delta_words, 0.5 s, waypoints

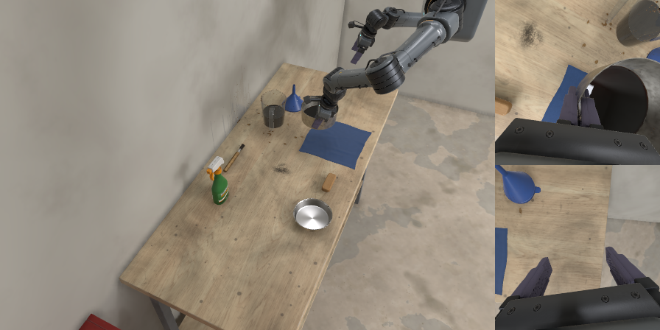R 469 1151 1804, -32 94 14, 20 -7 98, 94. L 234 1204 1365, -28 95 15, 20 -9 98, 9. Base. Camera 1361, -3 73 69, 100 5 0

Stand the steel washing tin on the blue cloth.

R left 1 ccw 1 L right 68 down 71 near 17 tipnear 3 cw 1 close 9 B500500500
